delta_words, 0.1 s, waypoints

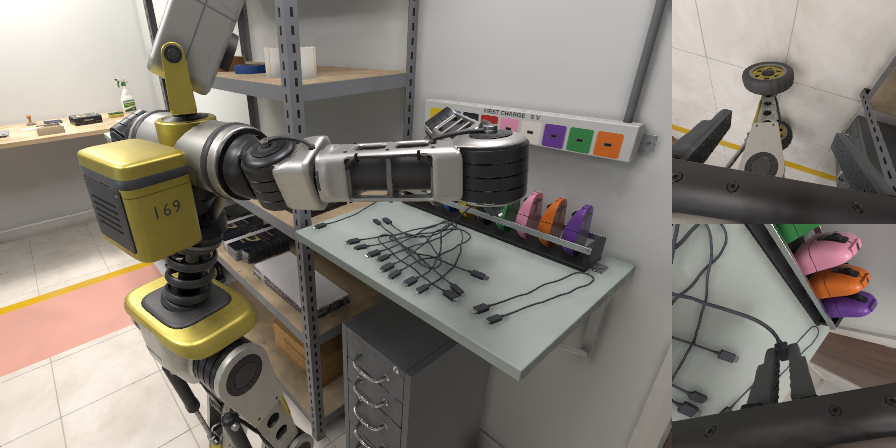R 321 340 774, 57 82 4, 81 -57 14, 12. L -459 885 1010, 9 92 -38, 80 16 58, 110. Base. Camera 1408, -1 43 90, 100 3 0

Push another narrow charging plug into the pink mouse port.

R right 25 up 15 away 19 tipaway 17 cw 10 tipright 2 close 12 L right 0 tipaway 0 B499500500
